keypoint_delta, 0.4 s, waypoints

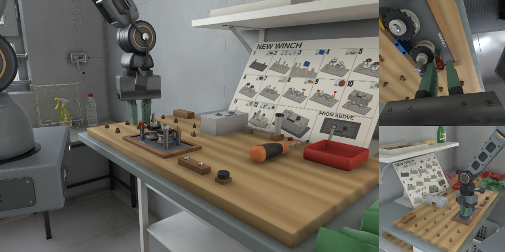R -120 145 673, 0 100 0, -91 0 -41, 18. Camera 219, 0 24 97, 100 0 0

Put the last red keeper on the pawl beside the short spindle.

R505467501501499498500499499
